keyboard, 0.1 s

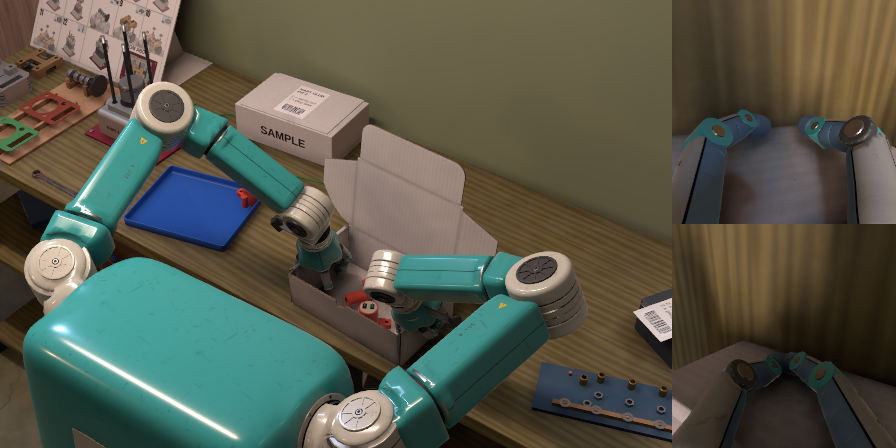R 149 1263 1222, 38 86 34, -91 42 -5, 16, tips 0 -6 125, 6 0 125, 0 23 121, -24 0 122. L -38 1273 1373, 11 94 34, -19 -31 93, 31, tips 0 23 123, 22 0 123, 0 -22 123, -22 0 123. Base. Camera 1296, -1 64 76, 100 1 0

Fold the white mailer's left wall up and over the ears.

R> f1 x15 L> x1
